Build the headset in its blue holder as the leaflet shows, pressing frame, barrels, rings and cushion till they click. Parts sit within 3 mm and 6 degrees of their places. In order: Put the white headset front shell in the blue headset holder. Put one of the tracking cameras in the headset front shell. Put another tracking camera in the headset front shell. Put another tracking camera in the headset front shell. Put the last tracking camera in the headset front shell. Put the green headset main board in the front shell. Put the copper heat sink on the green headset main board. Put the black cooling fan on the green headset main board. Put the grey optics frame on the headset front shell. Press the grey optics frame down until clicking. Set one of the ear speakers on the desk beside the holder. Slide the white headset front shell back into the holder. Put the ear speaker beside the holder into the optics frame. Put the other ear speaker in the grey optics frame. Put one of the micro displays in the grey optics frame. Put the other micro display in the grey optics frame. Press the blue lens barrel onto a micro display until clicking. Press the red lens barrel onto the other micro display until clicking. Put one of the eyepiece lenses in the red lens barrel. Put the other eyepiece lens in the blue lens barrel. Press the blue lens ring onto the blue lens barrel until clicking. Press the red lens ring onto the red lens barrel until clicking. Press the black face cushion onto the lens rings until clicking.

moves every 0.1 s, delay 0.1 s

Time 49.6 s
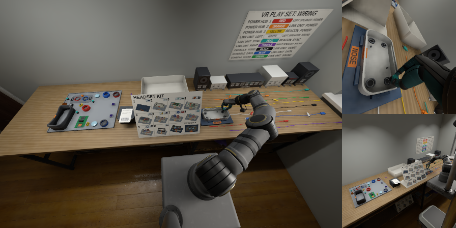C554 R598673385500600501421499561004t513527604i513550606m505538553e586600306 E495555

hold
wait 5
Rt501513496i503485494
hold
R499500501
hold
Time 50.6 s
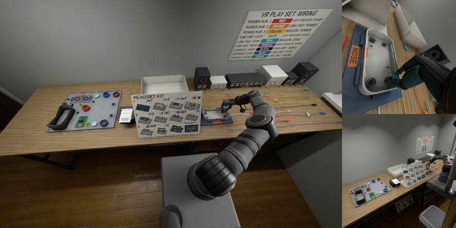C554 R598673385500600501421499561004t513527604i514549606m505538553e586600306 E495555

hold
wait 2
R500502498
R501504497
R501505497
R501506499
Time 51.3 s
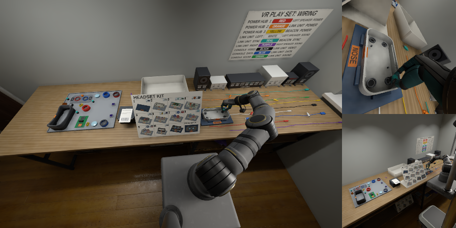C554 R598674384500600501421499561004t513527604i514549606m505538553e586601306 E495555

R500506500
R500506500
R499505501
hold
R499502502
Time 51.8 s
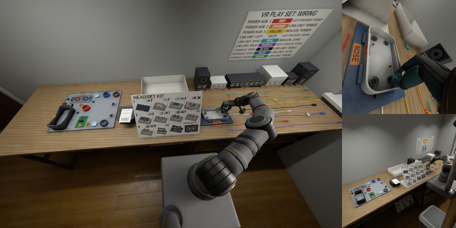C554 R598676384500600501421499561004t513527604i514549606m505538553e586602306 E495555

hold
R499502501
R500502501
R500502501
R500502501
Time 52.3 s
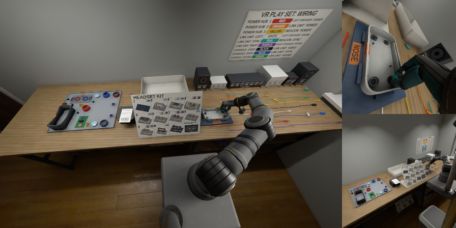C554 R598677384500600501421499561004t513527604i514549606m505538553e586603306 E495555

R500502500
R499503500
Rt502514496
R500503500
hold
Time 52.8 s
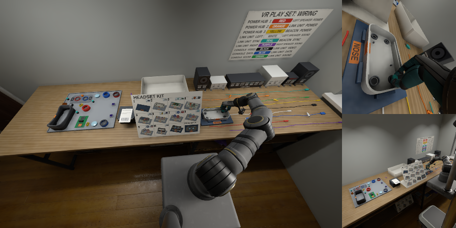C554 R598678385500600501421499561004t513527605i514549605m505538553e586604307 E495555

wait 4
R499500500t502510497i501490497
Rt500503499i500497499
R500499500t500499500i500501500
R500499500t500499500i500501500
R500498500t500498500i500502500
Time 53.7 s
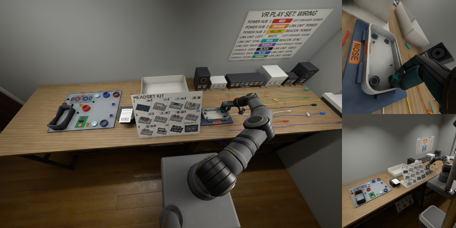C554 R598678385500600501421499561007t513525605i514551606m505538553e586604307 E495555

R500496500t500498500i500502500
R500493500t500496500i500504500
R500486500m500500501
R500466500t500499500i499503500m500499504
R500445500t500501500m500500505
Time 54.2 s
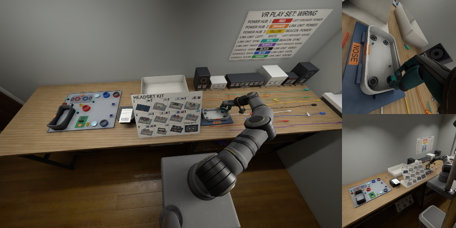C554 R598676384500600501421499561013t513521605i514555606m505538554e586602306 E495555

R500429499m500500505
R500422499m500500502
R500420499m500500502
R499423499m500500502
R499443499
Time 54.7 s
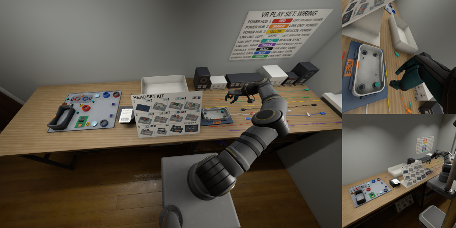C554 R598648384500600501421499561012t513522605i513556606m505537559e585588303 E495555

R499467499m500500502
hold
hold
Rm500500501
hold
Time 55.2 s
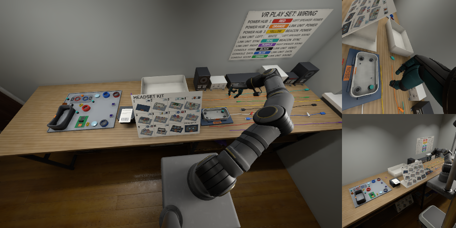C554 R598637384500600501421499561012t513522605i513556606m505537561e583583302 E495555

hold
B503504500
B508512500
B514522500
R497499502500500500500 B519530500
B524537500
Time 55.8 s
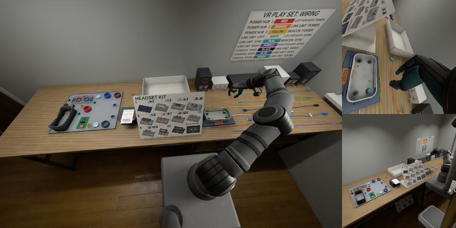C554 R598637384500600501421499561012t513522605i513556606m505537562e582583303 E495555

B528544500
B532550501
B534554501
B536556500
B537557500
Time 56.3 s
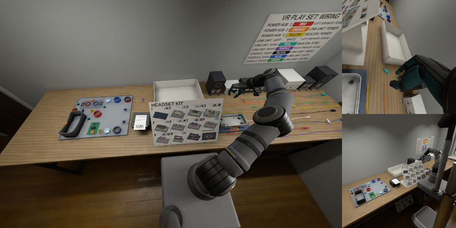C554 R598637384499600501421499561012t513522605i513556606m505537562e583583302 E495555

B537557500
B536556500
B534552500
B531548500
B527542500
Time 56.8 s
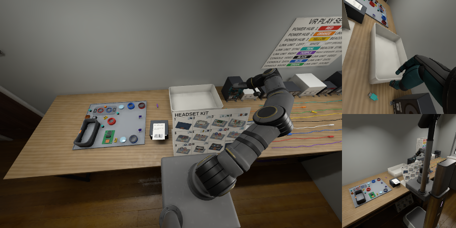C554 R598637384500600501421499561012t513522605i513556606m505537562e584583302 E495555

B522535501
B517527501
B512518500
B506509500
hold
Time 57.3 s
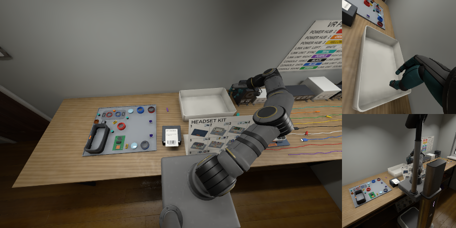C554 R598637384500600501421499561012t513522605i513556606m505537562e584583302 E495555

hold
hold
hold
R495500500t499501500
R474499499500502500500t499498500i499502500
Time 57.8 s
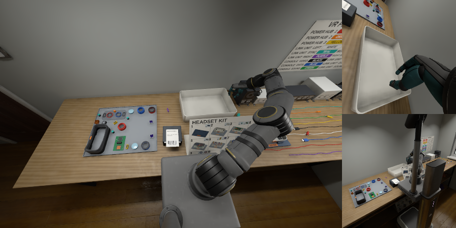C554 R598637384500600501421499561012t513522605i513556606m505537562e583583302 E495555

R449499497500505500500
R429499494500506500500
R419500492500507500500
R415501492500508500500
R414501492499508500500
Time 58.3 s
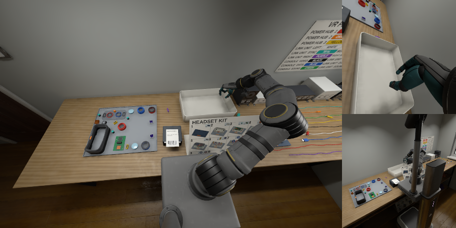C554 R580637384500600501424499565015t512520605i512558606m505537562e580571296 E495555

R414501492499508500500
R414501491499507500500
R414500492500507501500
R414500492500507501500
R415500492500507501500
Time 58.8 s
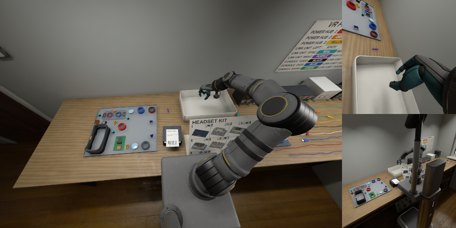C554 R547637381500600500431500573015t512520605i512558606m505537562e567558293 E495555

R415500492500508500500
R415500493500508500500
R414500493500508500500
R414500493500507501500
R414499493500507501500
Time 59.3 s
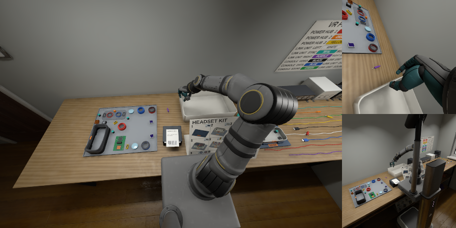C554 R514637378501600500440500580015t512520605i512558606m505537562e550551294 E495555

R415499493501507501500
R414499493501508500500
R414501492501508500500
R414506492500508500500
R417517492501507501500
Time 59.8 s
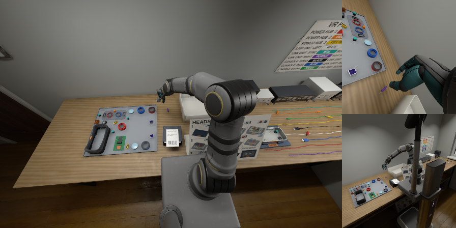C554 R481638376500600500448501585015t512520605i512558606m505537562e529550297 E495555

R421529493501506501500
R426541493501506500500
R430549493501506500500
R433554493501506500500
R435556493501505500500
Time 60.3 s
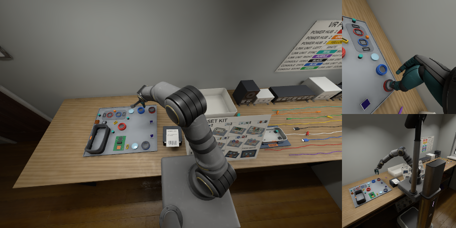C554 R451649374500600499456501590015t512520605i512558606m505537562e505560299 E495555

R436557493501505500500
R438556493500505501500
R447549494500505501500
R459539495
R473527496
